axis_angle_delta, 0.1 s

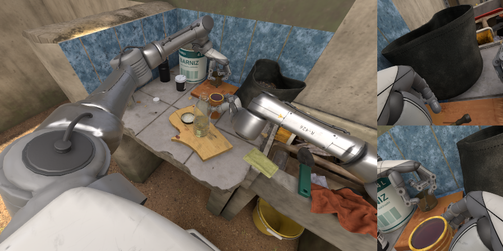R 606 243 71, 12 86 -49, 99 -13 0, 59, tips 13 14 134, 25 88 135, 6 90 135, -11 88 131. L 757 309 87, -11 -14 -99, -46 89 -7, 14, tips 16 -30 122, 18 -73 124, 7 -47 81, -11 -44 71. Camera 122 47 494, 55 38 -74, 57 -82 0

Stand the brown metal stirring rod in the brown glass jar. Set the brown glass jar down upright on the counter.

right position: 0.0 0.0 0.1; rotation: 0.34 -0.93 -0.14 0.1; gripper: 4.4; thumb: -0.3 1.1 -0.1; index: -0.1 -0.6 0.0; middle: 0.0 -0.1 0.0; ring: 0.0 -0.1 0.0
left position: 0.0 0.0 -0.1; rotation: 0.68 0.57 -0.46 1.1; gripper: 1.4; thumb: 0.0 0.0 0.0; index: -0.1 -0.1 0.1; middle: 0.0 0.0 0.0; ring: 0.0 0.0 0.0
